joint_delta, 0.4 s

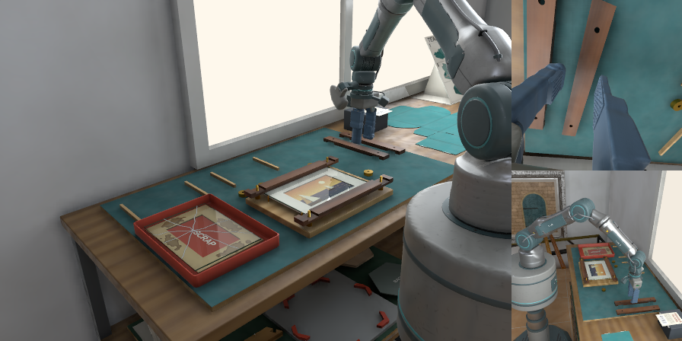R joints 18 53 79 6 51 -35, 648 -185 56, -2 9 -100, -22 97 9, 44. Torso joints 227. Base. Camera -416 672 557, 83 -39 -40, -45 -89 -6

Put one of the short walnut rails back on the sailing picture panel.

R498499502500499502500 B500500500
